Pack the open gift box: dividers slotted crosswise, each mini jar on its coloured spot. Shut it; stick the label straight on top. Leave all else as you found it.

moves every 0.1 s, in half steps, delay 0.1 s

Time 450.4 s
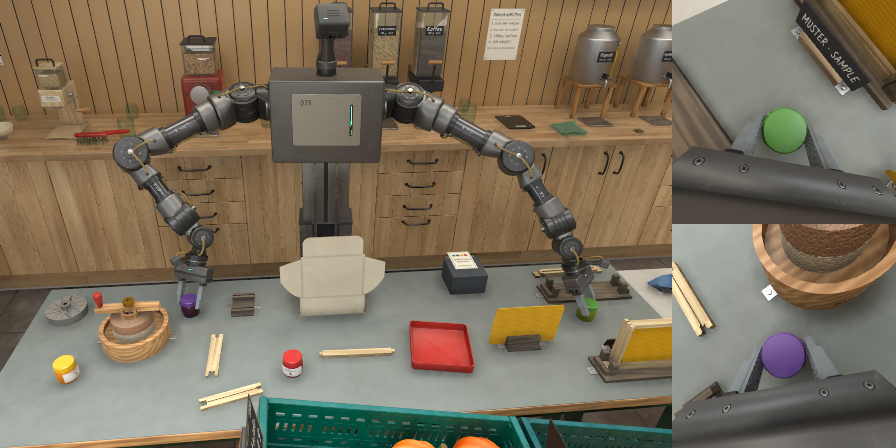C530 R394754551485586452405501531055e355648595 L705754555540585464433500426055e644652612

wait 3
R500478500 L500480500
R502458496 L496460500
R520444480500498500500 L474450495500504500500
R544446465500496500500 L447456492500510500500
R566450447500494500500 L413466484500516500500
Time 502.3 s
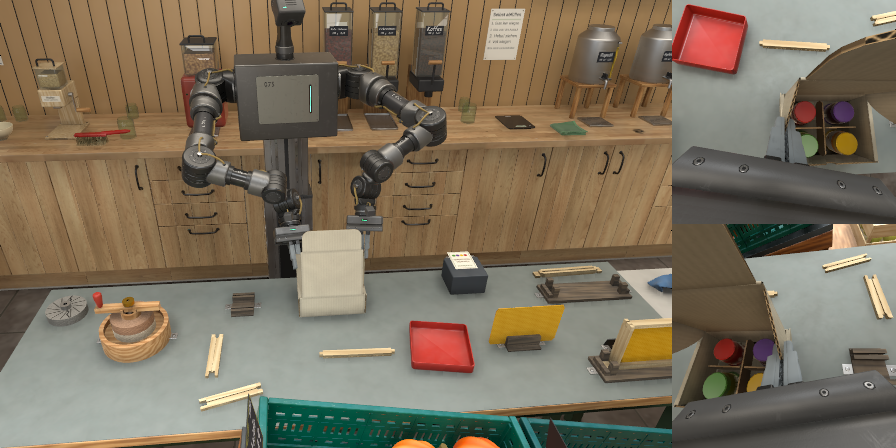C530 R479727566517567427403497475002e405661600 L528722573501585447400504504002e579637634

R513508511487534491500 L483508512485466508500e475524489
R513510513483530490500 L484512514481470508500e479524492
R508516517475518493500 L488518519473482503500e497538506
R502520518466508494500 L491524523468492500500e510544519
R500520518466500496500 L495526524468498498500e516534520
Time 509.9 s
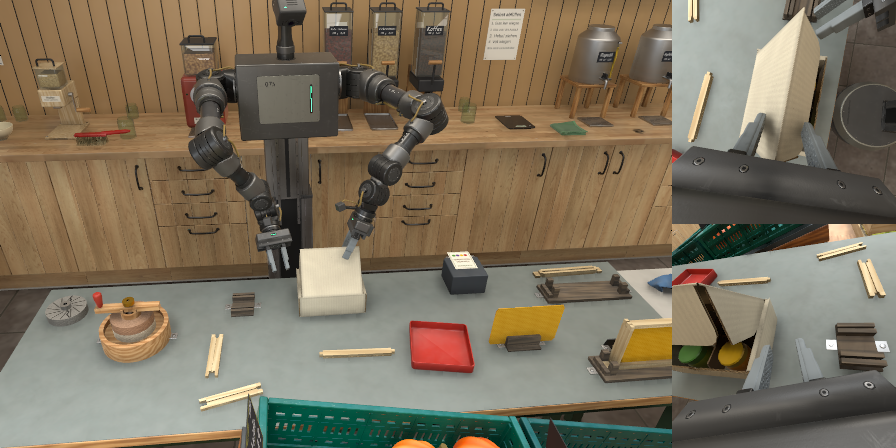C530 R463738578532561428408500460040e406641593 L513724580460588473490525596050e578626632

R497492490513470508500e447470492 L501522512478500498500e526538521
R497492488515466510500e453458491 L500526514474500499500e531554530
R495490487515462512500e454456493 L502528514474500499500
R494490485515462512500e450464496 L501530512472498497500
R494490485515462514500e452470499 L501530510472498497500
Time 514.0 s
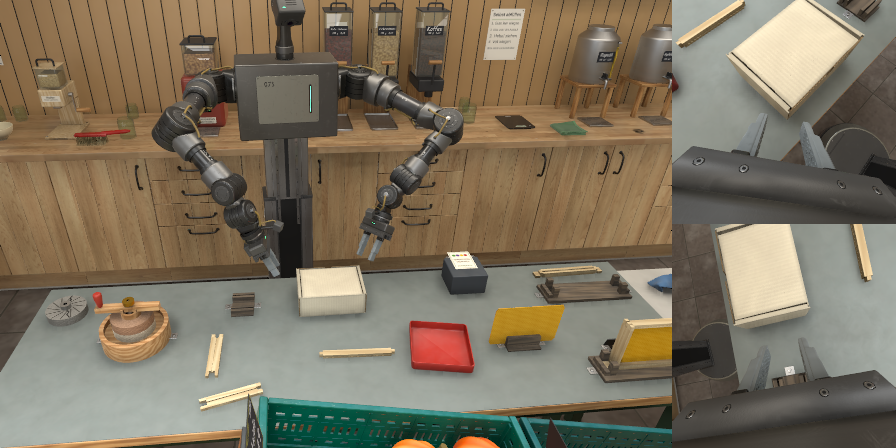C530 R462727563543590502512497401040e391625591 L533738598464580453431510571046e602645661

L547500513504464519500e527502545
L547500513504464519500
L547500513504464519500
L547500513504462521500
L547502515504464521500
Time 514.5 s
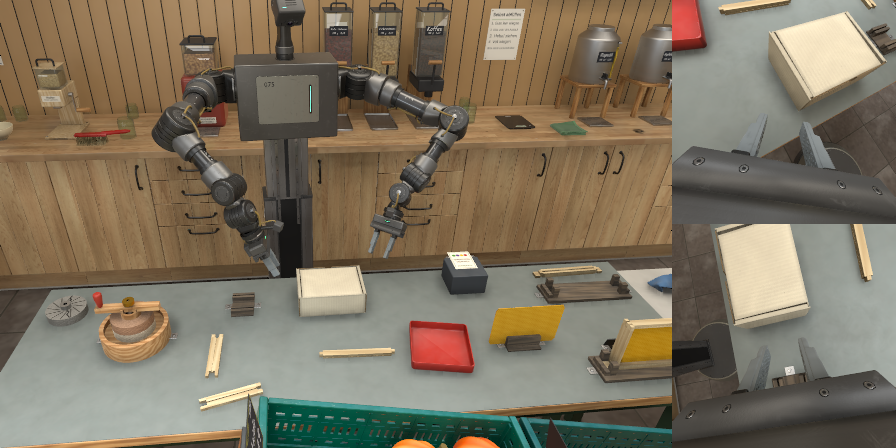C530 R462727563543590502512497401040e391625591 L544738602467577445412496547046e607646672

L549500515504464521500
L547500513504464523500
L547500513504464523500
L547502513502464522500
L549502515502464522500
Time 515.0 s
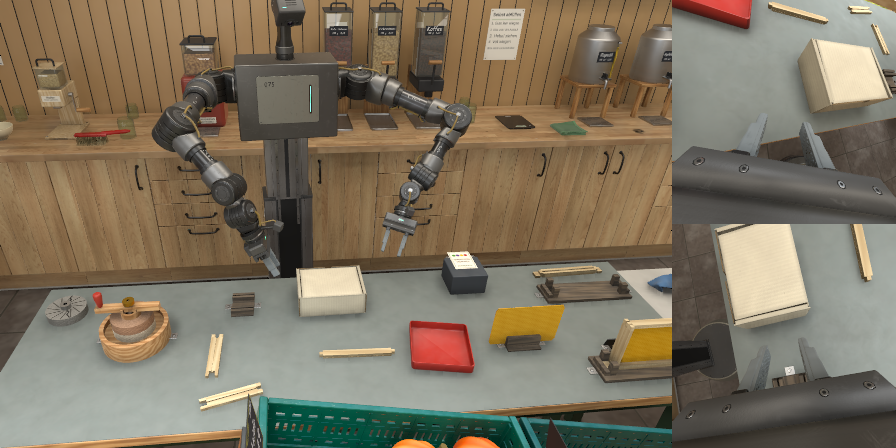C530 R462727563543590502512497401040e391625591 L555738605471573438404478519046e611647683

L549500515502464522500
L549500513502464522500
L549502513502464522500
L549502513501466524500
L549502515499466524500
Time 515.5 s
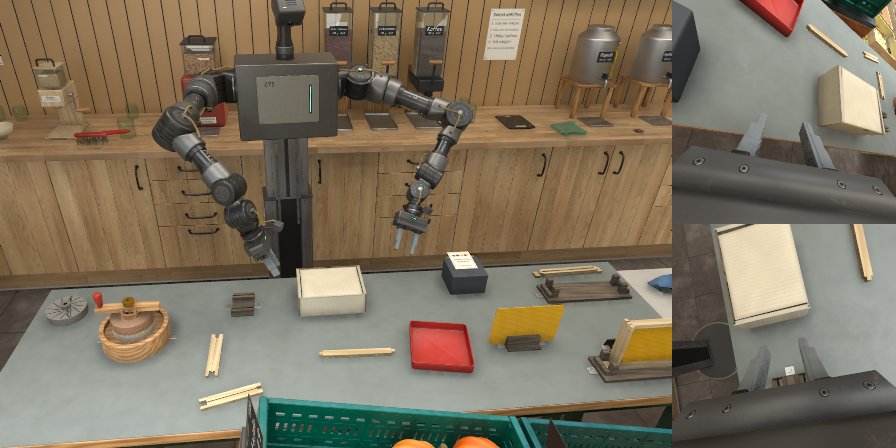C530 R462727563543590502512497401040e391625591 L567739609477569431409461491046e613647692

L549502515499466524500e507496529
L549500515499466524500e505496525
L551500516499466524500e506494523
L551504516499466524500
L549504515497466526500
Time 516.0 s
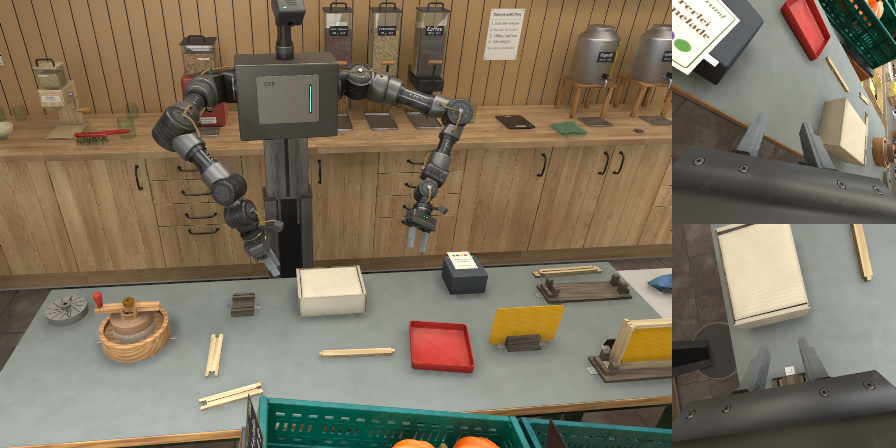C530 R462727563543590502512497401040e391625591 L578739612484564425424443468046e615646698

L549504515497466526500
L551504516497466526500
L549504513495468526500
L549506515495468526500
L551504516495468526500
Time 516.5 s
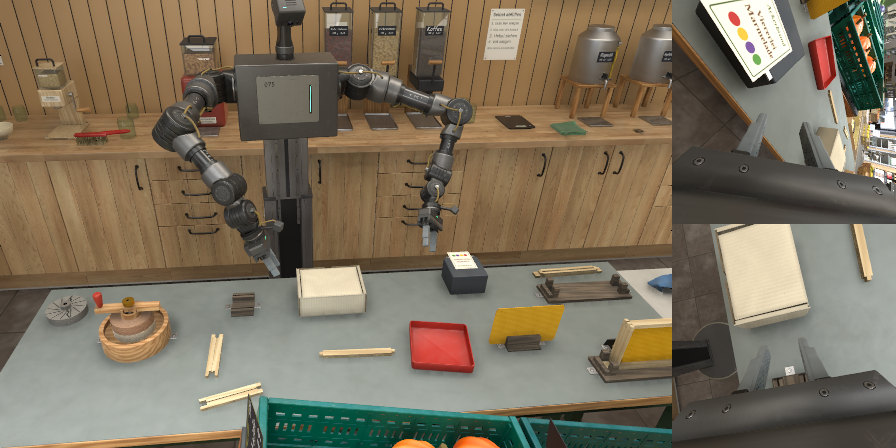C530 R462727563543590502512497401040e391625591 L590740616491559420449428452046e615647703

L553504516495466526500
L551502516493468525500
L551504516493468525500
L551502516493468527500
L553502516493468527500
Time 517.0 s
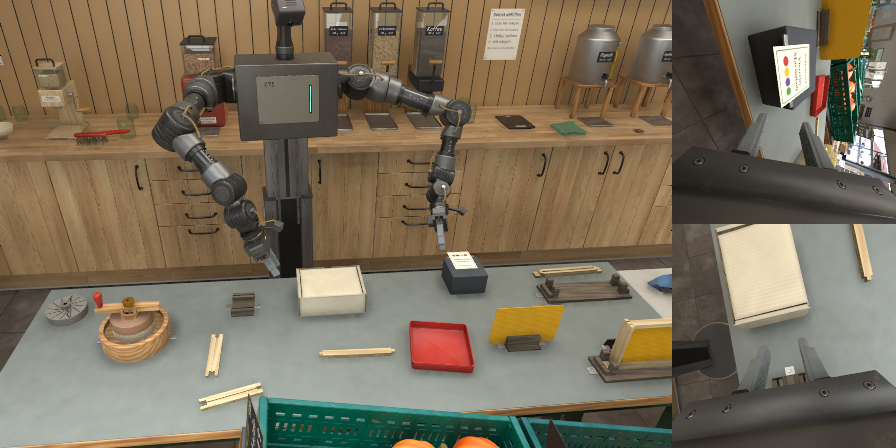C530 R462727563543590502512497401040e391625591 L602741620501554416479418447046e615649706

L549502515491470525500
L541502513492476519500
L529500509494482515500
L515500506497490508500
hold
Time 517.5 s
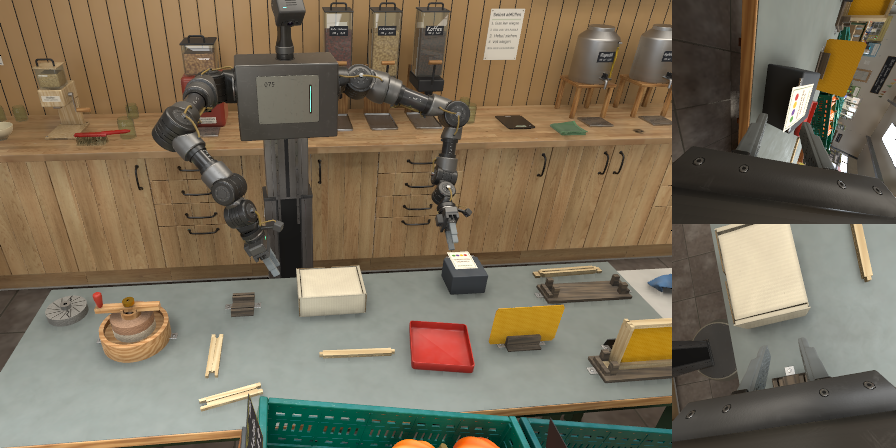C530 R462727563543590502512497401040e391625591 L611741623509550414505414450046e614650708

L500500500
L500500500500500500500
hold
hold
L501500488
L503500476
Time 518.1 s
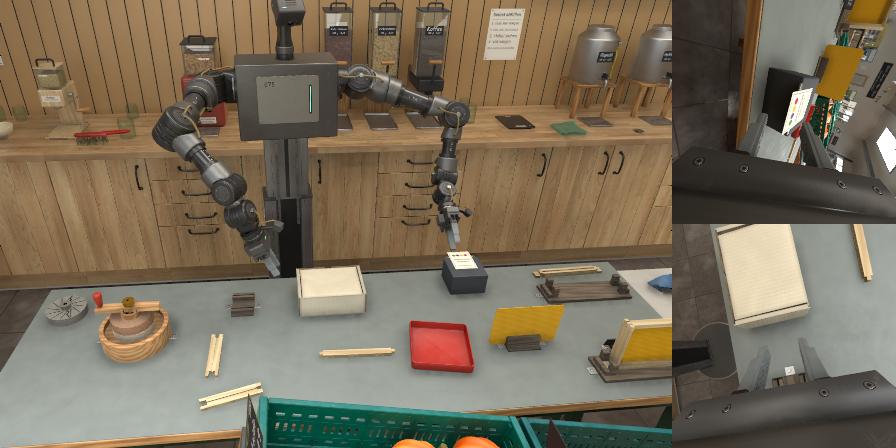C530 R462727563543590502512497401040e391625591 L612741623509550414505414450046e614650708

L502498460500498500500
L503498456
L503498456e497504473
L504500466e497504475
L502500480
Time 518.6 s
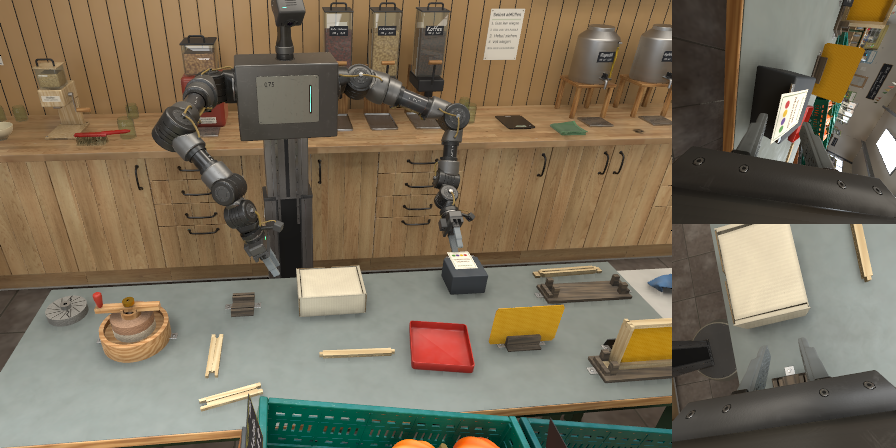C530 R462727563543590502512497401040e391625591 L613741613510550414506413450046e614652703

hold
hold
L498500500500500500494
hold
L500500500
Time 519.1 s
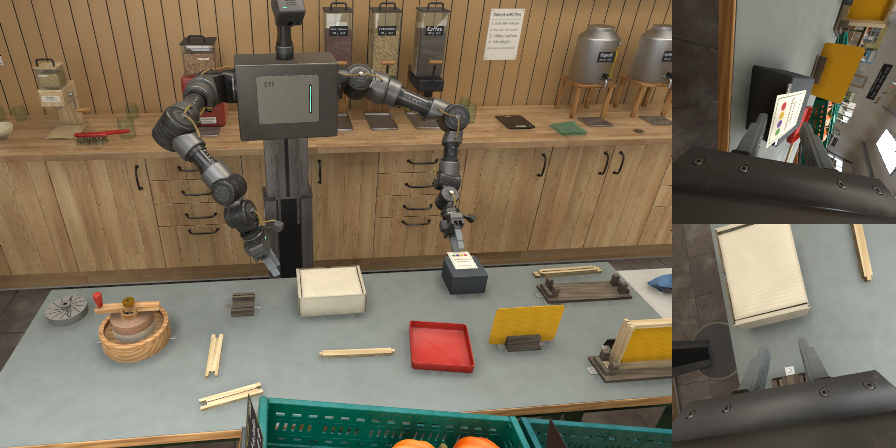C530 R462727563543590502512497401040e391625591 L613741612510550414506414450040e613652702

L500498500500500500494
hold
L500500502500500500494
L500500502
L500500500500500500494
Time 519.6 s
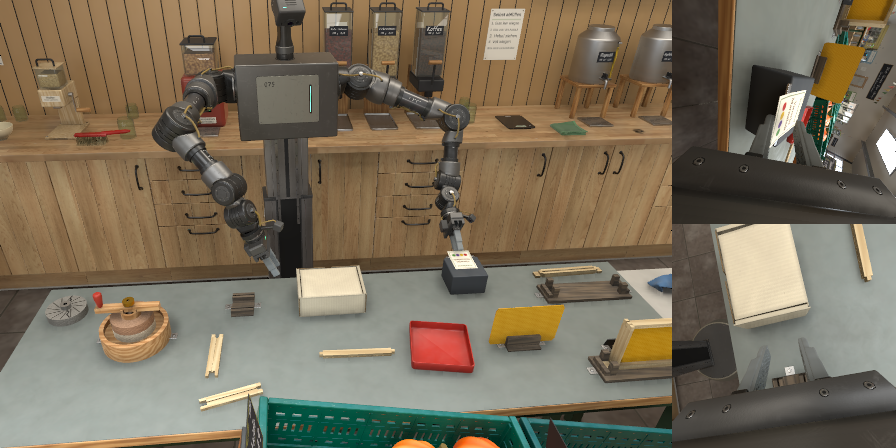C530 R462727563543590502512497401040e391625591 L613741613510550414506414450028e613652702

hold
L500500500500500500494
hold
L498500502500500500494
hold
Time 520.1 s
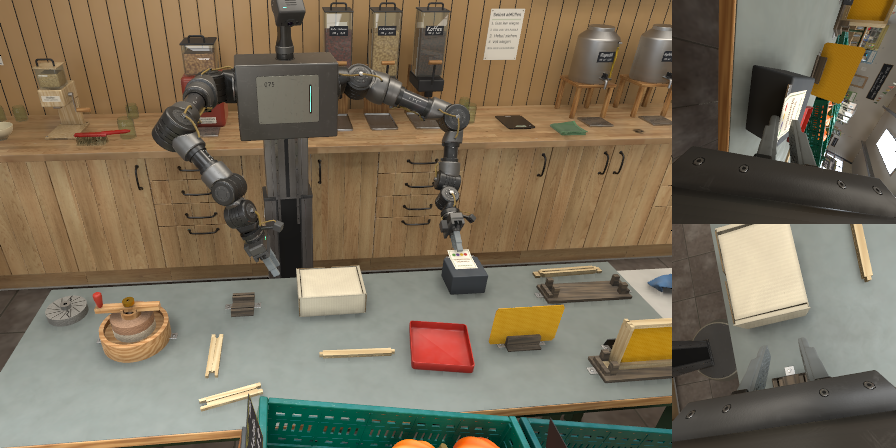C530 R462727563543590502512497401040e391625591 L613741613510550414506414450010e613652702

L500498500500500500497
hold
L500500500500500500497
L500500500
hold
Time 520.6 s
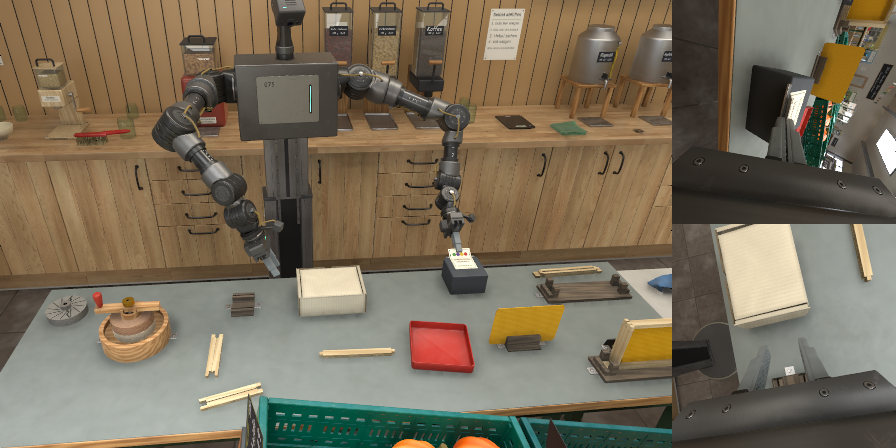C530 R462727563543590502512497401040e391625591 L613741613510550414506414450000e613652703

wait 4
L500502500
hold
hold
L500480498
L500458498
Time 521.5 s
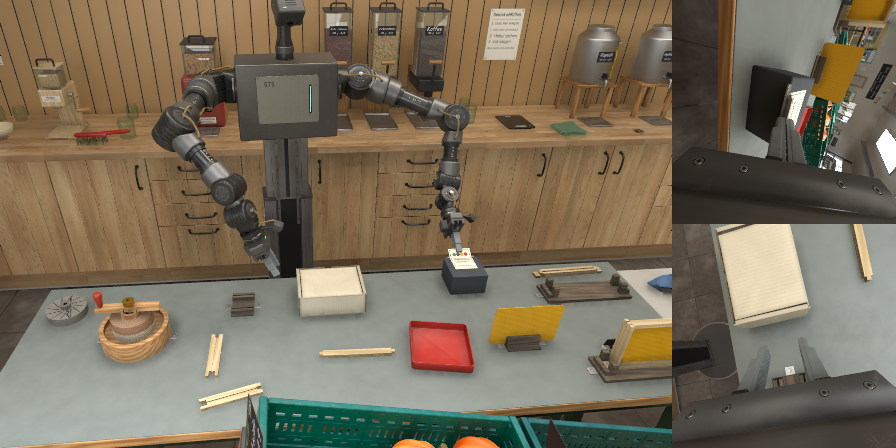C530 R462727563543590502512497401040e391625591 L613741613510550414506413450000e614652703

L500432496
L500426498
L500420498
L496426498
L477450491
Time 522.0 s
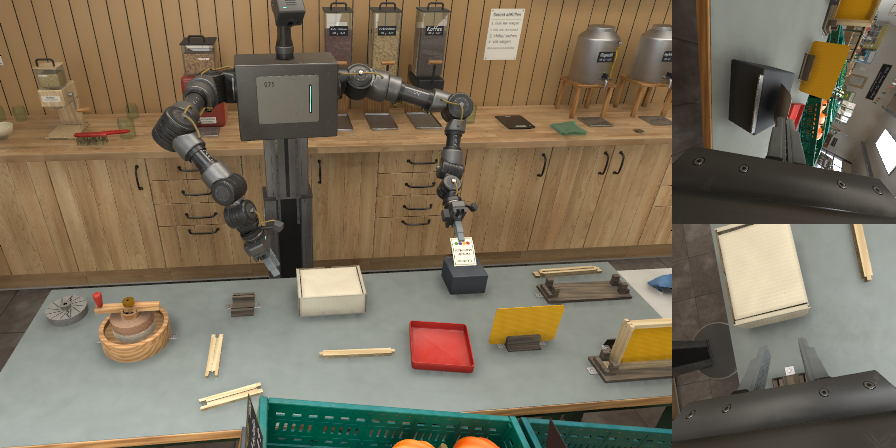C530 R462727563543590502512497401040e391625591 L613726612510550414506414450000e617640710

L451474485
R500500500 L416494475
L395500468
L381504465e488540446
L379504466e483546440
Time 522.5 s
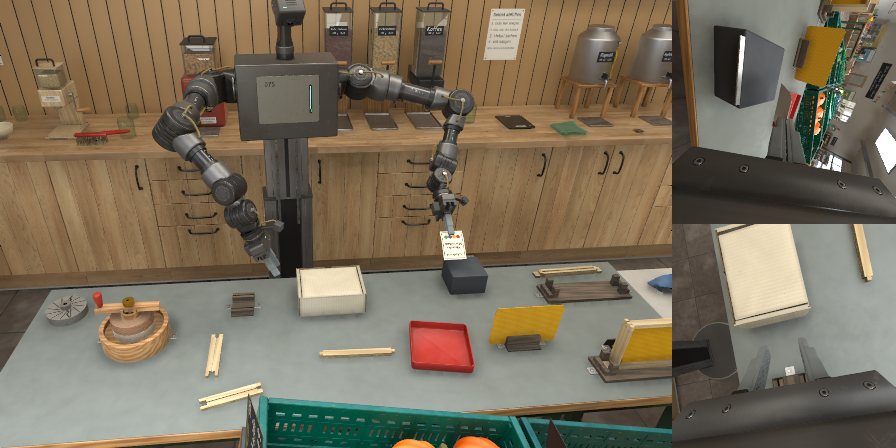C530 R462727563543590502512497401040e391625591 L597721607510550414506414450000e616644704

L379506466e477552435
L379506466e471560434
L381506467e463564432
L379506465e456568429
L381506465e448570428
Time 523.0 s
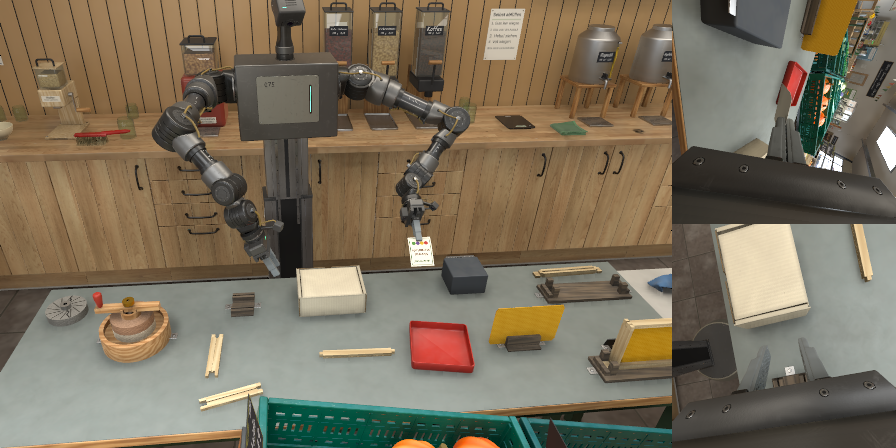C530 R462727563543590502512497401040e391625591 L569723598510550414506414450000e609658689

L379508466e440574427
L381506467e430574428
L379504465e420574427
L381504463e411570428
L381504465e403564429
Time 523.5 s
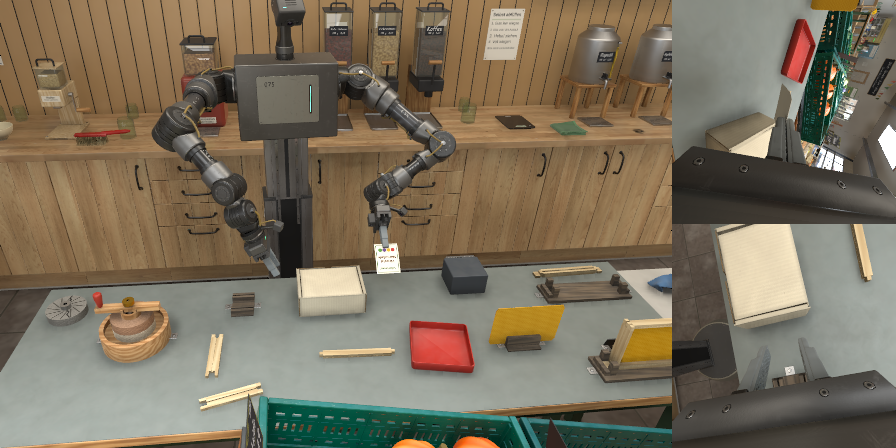C530 R462727563543590502512497401040e391625591 L541724590510550414506414450000e592675671

L381502463e397556430
L381500463e393548432
L384502461e390540436
L389504464e392532442
L407504470e408522456
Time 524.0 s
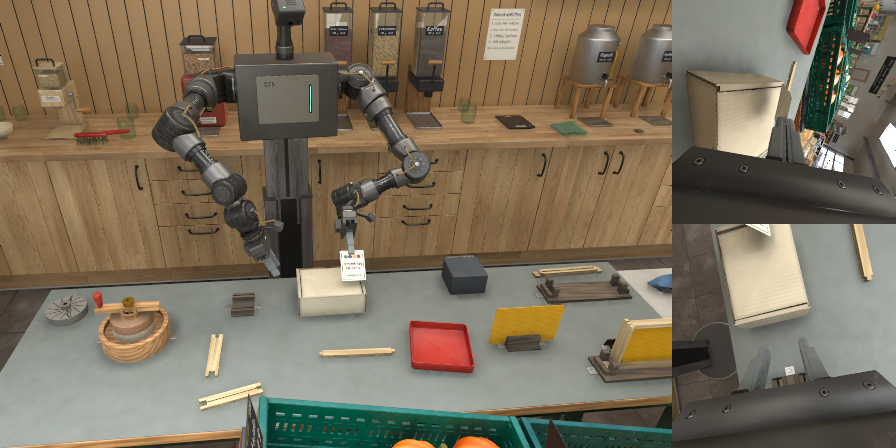C530 R462727563543590502512497401040e391625591 L514725580510550414506414450000e568686655

L432502478e435514471
L463500490
L486500496
hold
hold
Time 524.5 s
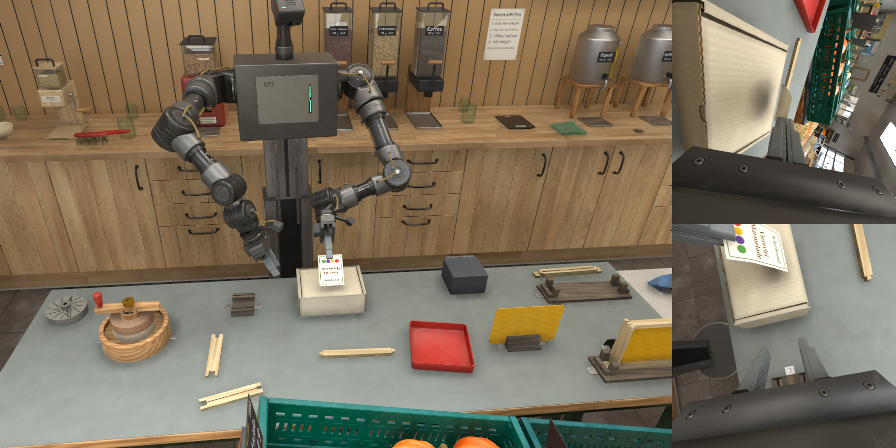C530 R462727563543590502512497401040e391625591 L502725576510550414506414450000e559687651

hold
L500514502
L500528504
L501538508500498500500
L501536510
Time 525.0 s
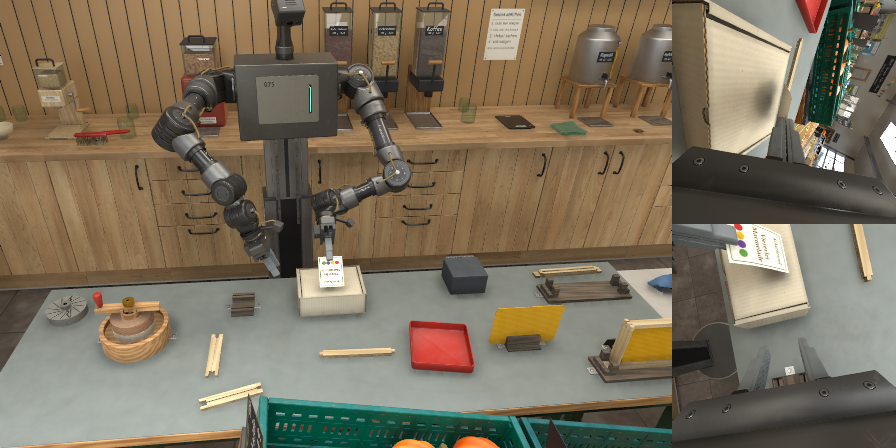C530 R462727563543590502512497401040e391625591 L502729577510550414506414450000e558689653

L498536514
L498534514
L496534514
L499532512
L499526510
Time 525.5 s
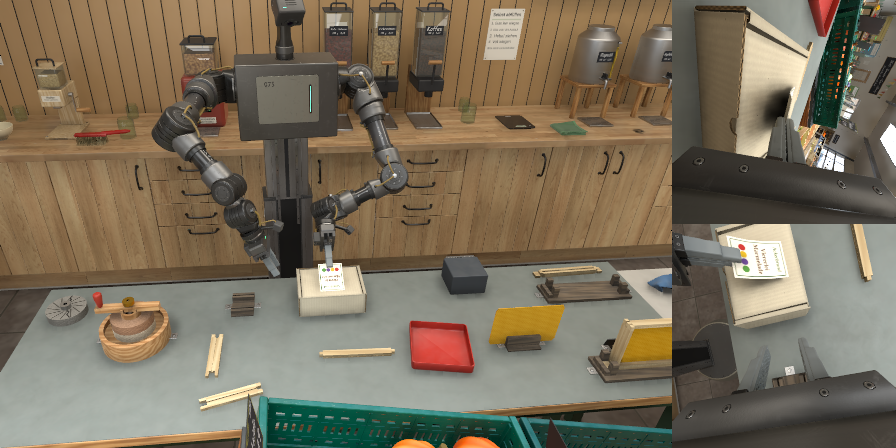C530 R462727563543590502512497401040e391625591 L502737579511550414506413450000e556693657

L499522508
L500514504
hold
hold
L500500502
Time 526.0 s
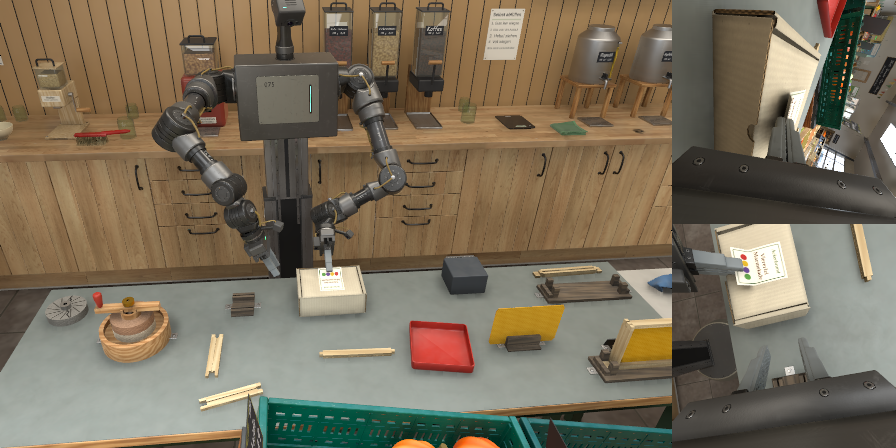C530 R462727563543590502512497401040e391625591 L502741580511550414506413450000e556694658

hold
L500500502500500500512
hold
hold
hold
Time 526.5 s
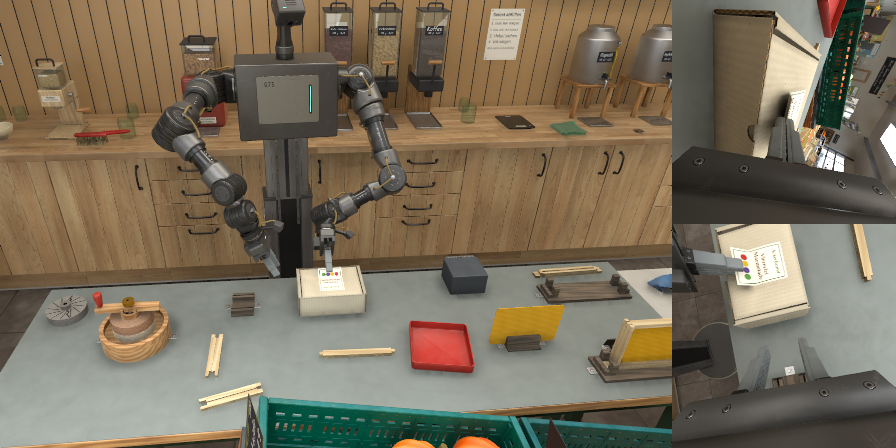C530 R462727563543590502512497401040e391625591 L502741580511550414506413451010e556694658

hold
hold
R512502501 L498496514
R532508506e518522500 L496482534
R563514509e546534501 L502470551e499510512
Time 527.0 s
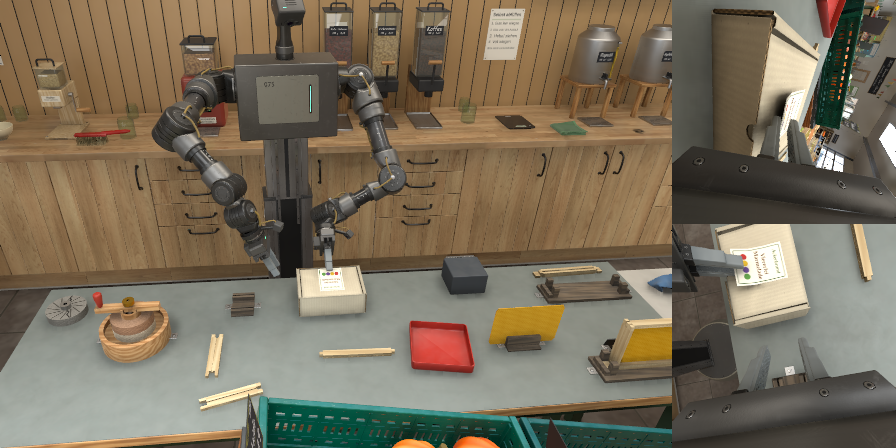C530 R464727563543590502512497401040e392627591 L501740583511550414506413450012e555695658

R593522514500500502500e576540502 L518464554502500500500e506520533
R617524515 L547460549504500500500e532524560
R625526516 L582456541506498501500e562516575
R623526516 L609454532506498501500e589502586
R617526515500500500500 L620454527504498500500e603488592
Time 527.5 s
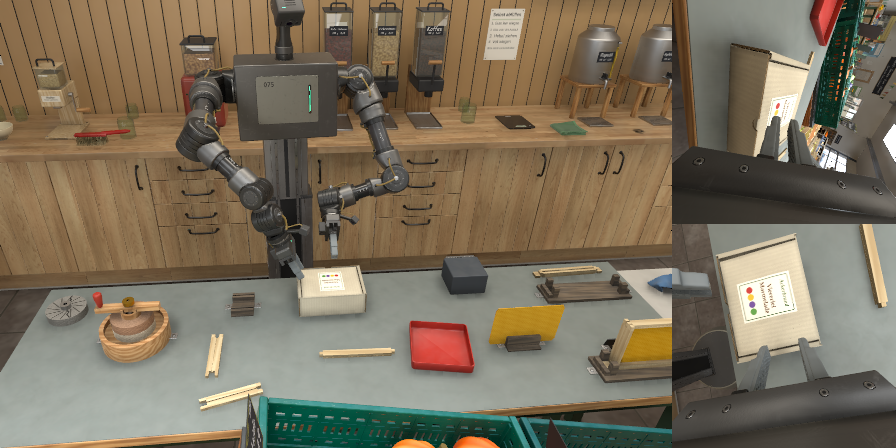C530 R490733567542591502512497401040e415636594 L514730594510554416507416447012e565698671

R593528512 L620454521504500500540e616464581
R560532507 L617454513504500500540e630428559
R528538501 L604460509506500501540
R510542501 L584470507504500500540
R502534500 L553482508504500500540
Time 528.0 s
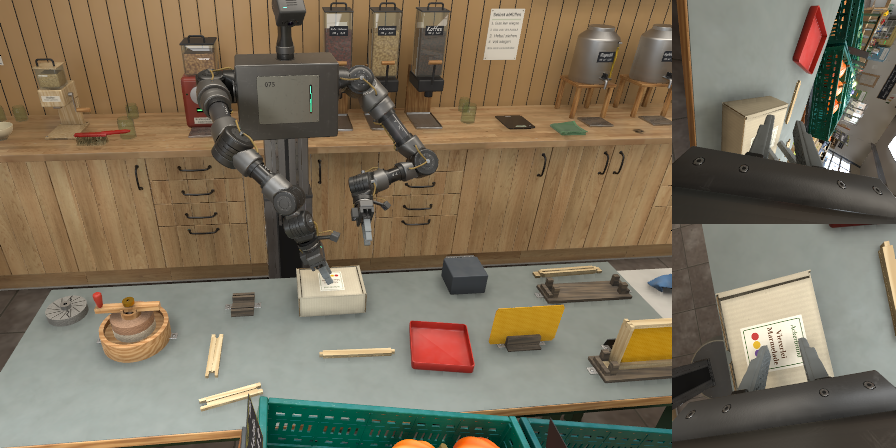C530 R503740569542591503512497401040e431645600 L537721597510557418508418444042e592683685

R498518500 L526490505502500500531
R498504500
R498490500
R497480508
R495474524
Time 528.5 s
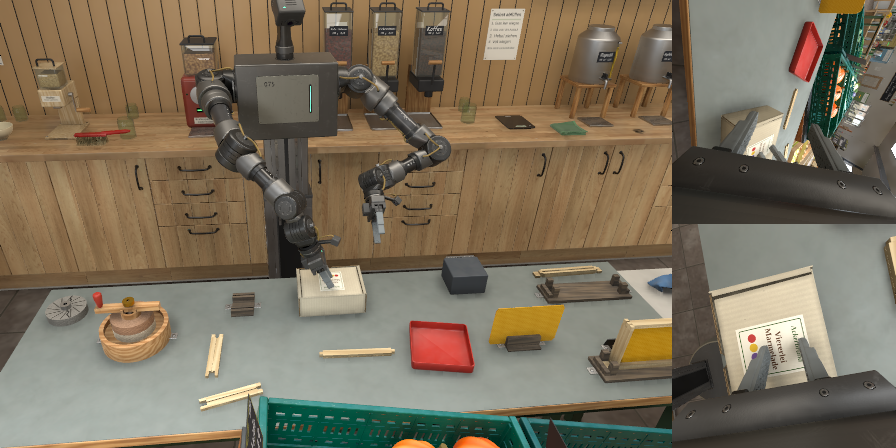C530 R503742569542591503512497401040e430644600 L543720598510558419508418443080e596679687

R494484536
R494504532
R498520520
R499530508
R502526502
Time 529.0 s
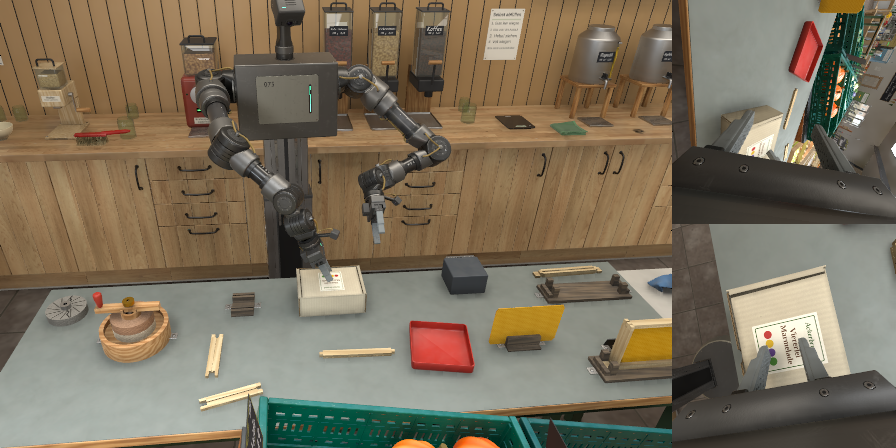C530 R502742575542591502512497401040e427644599 L542719598510558419508418443080e596679687

R500514500
R500498500
R500480500
R490452501500500502540
R473422503
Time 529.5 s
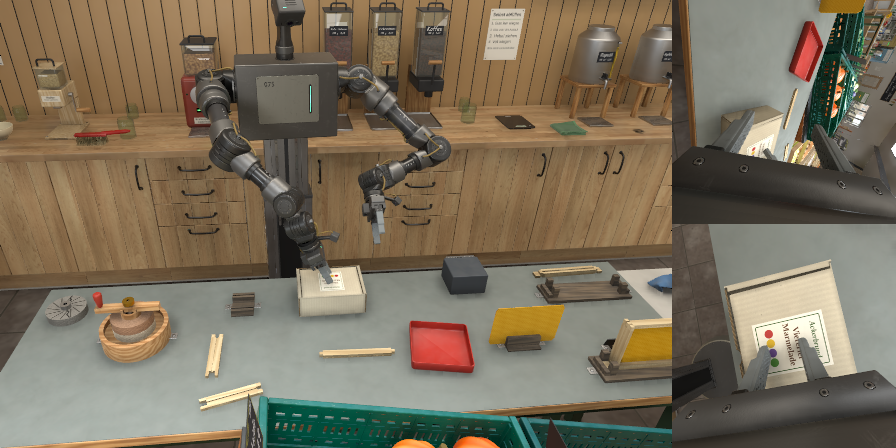C530 R503741575542591502512497401040e426641598 L543720598510558419508418443080e596679687

R448412512500498500500 L498498502
R426416518
R411428520
R405434520
R415442519
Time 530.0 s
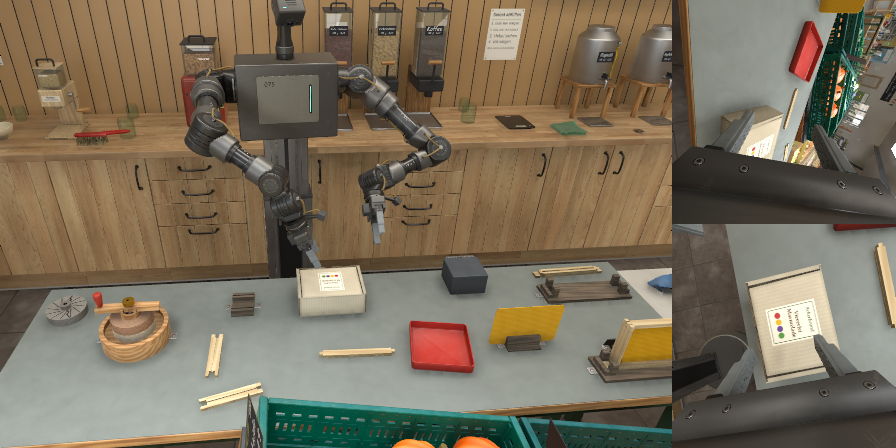C530 R488722578542591502512497401080e405625591 L542719598510558419508418443080e596679687

R436454515
R460472512
R481488506
hold
R500500498
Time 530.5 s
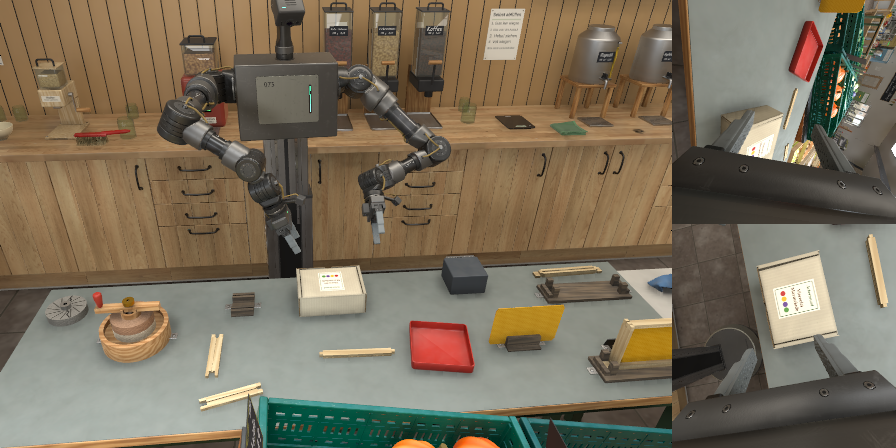C530 R477714580542591502512497401080e394620591 L542719599510558419508418443080e596679687

hold
hold
hold
hold
hold
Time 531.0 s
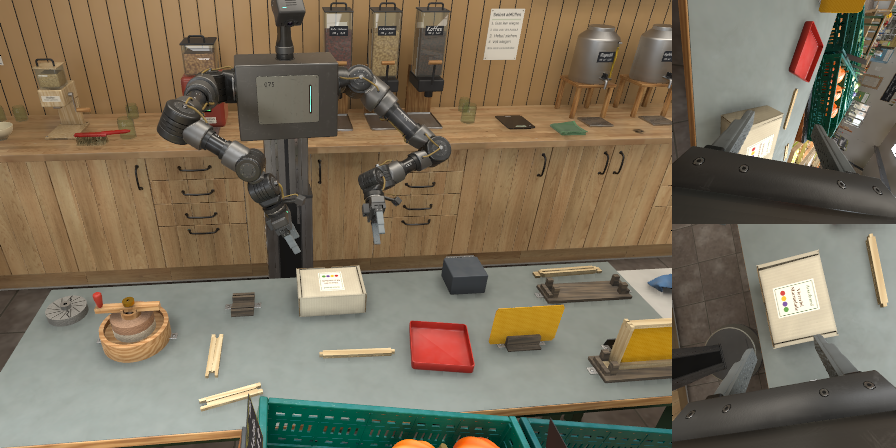C530 R477714580542591503513497401080e395620591 L542719598510558419508418443080e596679687

hold
hold
hold
hold
hold
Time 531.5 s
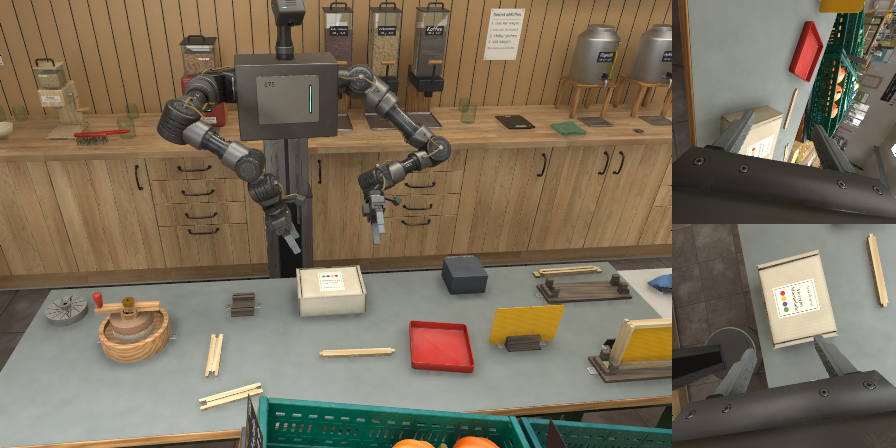C530 R477714580542591503513497401080e395620591 L542719598510558419508418443080e596679687

hold
hold
hold
hold
hold
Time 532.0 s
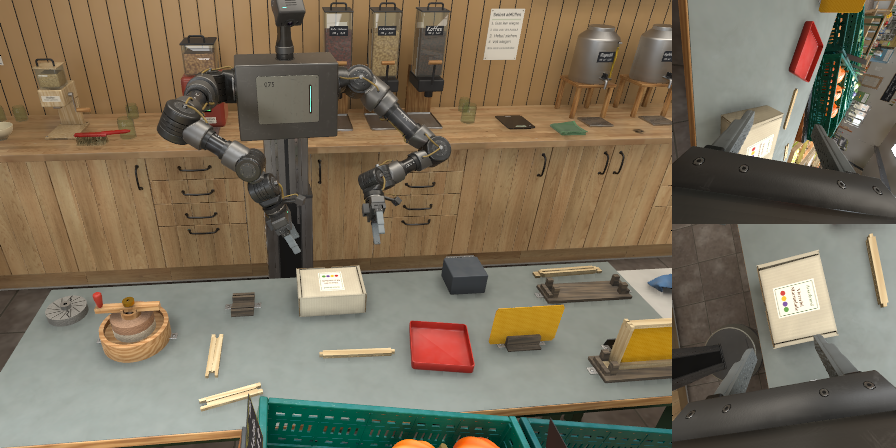C530 R477714580542591503513497401080e395620591 L542719598510558419508418443080e596679687

done
